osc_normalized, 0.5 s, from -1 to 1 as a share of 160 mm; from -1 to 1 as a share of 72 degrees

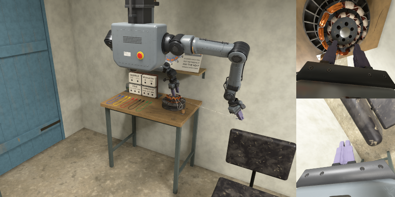R 300 -626 154, 30 -41 -86, -80 39 -46, 3. L 551 -24 141, 32 -8 -94, 91 -26 33, 44. Base. Camera -1244 -782 869, 80 47 -37, 50 -86 0

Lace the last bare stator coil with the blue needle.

[-0.280, -0.667, 0.058, -0.053, 0.044, -0.048, 1.00, 0.000, 0.000, 0.000, 0.000, 0.000, 0.000, 0.07, 0.000, 0.000, 0.000]
